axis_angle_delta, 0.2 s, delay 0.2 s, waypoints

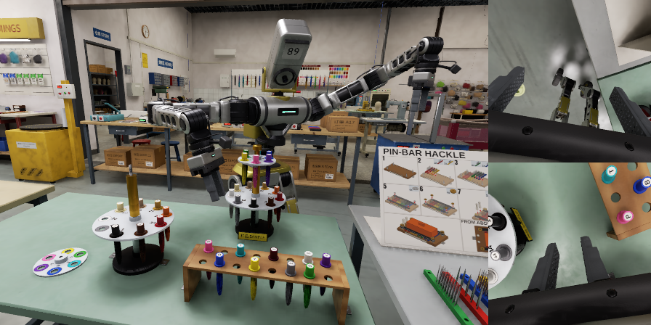R 364 -468 206, 27 20 -94, 60 -80 0, 29. L 489 290 440, 1 0 -100, 23 -97 0, 110. Base. Camera 966 -772 477, -81 52 -26, 54 84 2

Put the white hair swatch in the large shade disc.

right position: 10.4 5.2 -0.6; rotation: 0.00 0.00 -1.00 1.0
left position: -0.1 0.1 0.1; rotation: 0.00 0.82 -0.57 0.3
base: -0.1 0.0 0.0
